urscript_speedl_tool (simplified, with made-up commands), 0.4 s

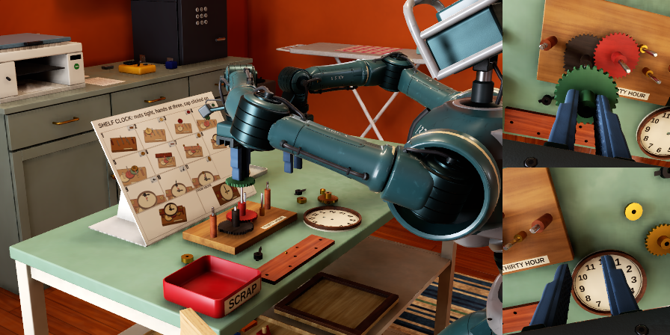R 100 478 1521, 0 100 0, 59 0 81, 31. L -25 446 1371, -1 100 0, 59 0 80, 17. Base. Camera 604, 0 30 95, 100 0 0

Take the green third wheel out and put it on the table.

right: speedl(in_tool([0.059, -0.207, -0.042, 0.00, 0.00, 0.00]), a=5)
right: rq_move(183)
left: speedl(in_tool([-0.114, -0.184, 0.097, 0.00, 0.00, 0.00]), a=5)
left: rq_move(255)
set_base([0.000, 0.000, 0.000])
